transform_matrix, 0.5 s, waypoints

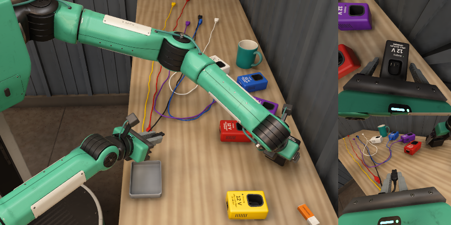R 449 320 95, 0 89 -45, 100 0 -1, 18. L 723 589 26, 1 59 -81, 100 -1 0, 90. Camera 928 -131 795, -50 54 -68, 73 68 0
right matrix: 0.005 1.000 -0.004 0.449 0.451 0.001 0.892 0.320 0.892 -0.006 -0.451 0.095; gripper: 0.018
left matrix: 0.010 1.000 0.007 0.723 0.808 -0.013 0.589 0.589 0.589 0.000 -0.808 0.026; gripper: 0.090

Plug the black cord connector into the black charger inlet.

right matrix: 0.005 1.000 -0.004 0.449 0.451 0.001 0.892 0.320 0.892 -0.007 -0.451 0.095; gripper: 0.000
left matrix: 0.011 1.000 0.009 0.723 0.807 -0.014 0.590 0.594 0.590 0.001 -0.808 0.018; gripper: 0.050
